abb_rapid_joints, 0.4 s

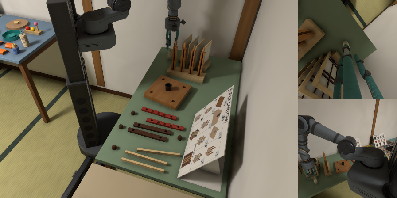R joints -22 6 56 104 -7 23 135, 561 160 118, 0 -1 -100, -83 56 0, 46. Torso joints 854. Base. Camera 46 -1245 999, 18 70 -69, 97 -24 0
MoveAbsJ [-22.4,6.3,56.5,103.8,-6.8,23.0,135.3], vmax, fine, tool0;
g_MoveTo 46.0;
Set_torso [854.0];
Set_base [0.0,0.0,0.0];

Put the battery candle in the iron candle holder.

MoveAbsJ [-22.2,6.6,60.3,103.2,-4.5,18.9,134.6], vmax, fine, tool0;
Set_base [0.1,0.1,0.0];
